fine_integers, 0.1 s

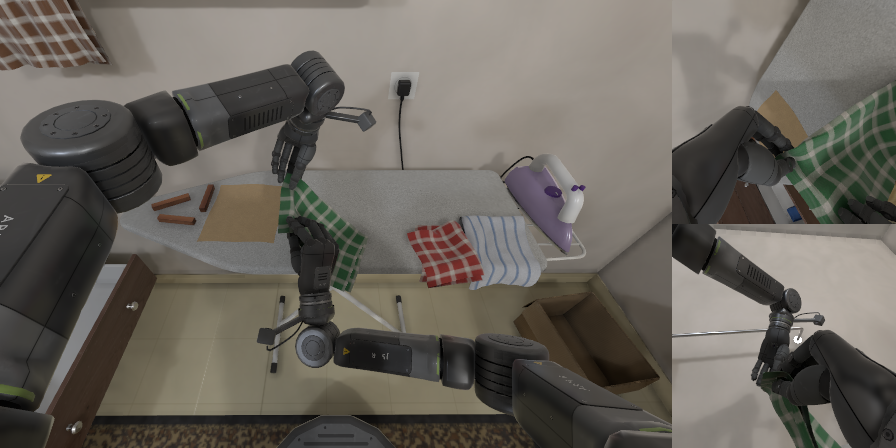R 450 83 1051, 89 46 5, 19 -45 87, 0, tips 15 39 125, 21 52 126, 3 48 126, -13 47 122, -27 49 109. L 557 91 1065, -41 33 -85, -91 -9 40, 0, tips 15 -39 124, 22 -52 126, 4 -54 125, -12 -47 122, -28 -51 109. Base. Head 0 49. Camera 71 0 1484, 66 0 -75, 0 -100 0
45006,8344,105083,13837,13343,19267,0,1547,3914,12544,2137,5161,12600,284,4789,12647,-1279,4661,12178,-2716,4874,10943,55726,9094,106545,21203,-20806,-8379,0,1500,-3906,12398,2182,-5250,12607,372,-5371,12537,-1234,-4664,12158,-2775,-5124,10885,0,0,0,4,8483

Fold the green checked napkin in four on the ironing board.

45115,8749,107892,14135,12860,19821,0,1702,5804,11882,2013,4141,12230,412,4261,12348,-1277,4727,12174,-2721,4943,10941,55854,9466,109414,21405,-20807,-8923,6,1601,-4502,12166,2009,-4624,12381,434,-5153,12423,-1233,-4702,12157,-2776,-5189,10950,-2,-1,0,4,8473
